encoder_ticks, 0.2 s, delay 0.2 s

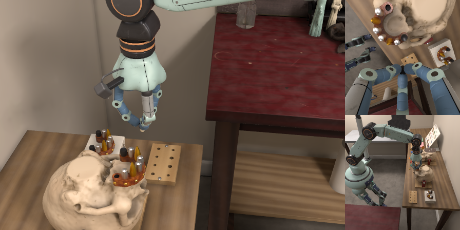R joints -11 30 67 -2 75 53, 564 107 253, 0 0 -100, 75 -66 0, 7, tips 0 -11 146, 10 6 146, -10 6 146. Torso joints 263. Camera 233 651 742, 35 -72 -60, -90 -44 0
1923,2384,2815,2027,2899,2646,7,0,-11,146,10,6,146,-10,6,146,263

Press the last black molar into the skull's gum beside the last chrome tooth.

1830,2420,2729,2017,2953,2738,0,0,-2,142,-3,-1,138,3,-1,138,263
